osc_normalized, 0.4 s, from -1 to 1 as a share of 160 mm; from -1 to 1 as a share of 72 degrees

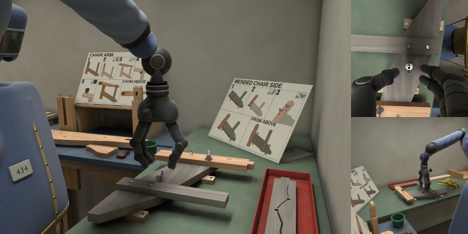R 521 11 897, 0 0 -100, -97 24 0, 50, tips 0 -37 176, 15 35 178, -15 36 178. Base. Camera 676 -729 1175, -14 97 -21, 99 14 -1

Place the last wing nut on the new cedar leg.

[0.008, 0.000, -0.159, 0.001, 0.000, 0.007, 0.55, 0.000, 0.025, 0.000, 0.000, -0.033, 0.000, 0.000, -0.033, 0.000, 0.000, 0.000, 0.000]
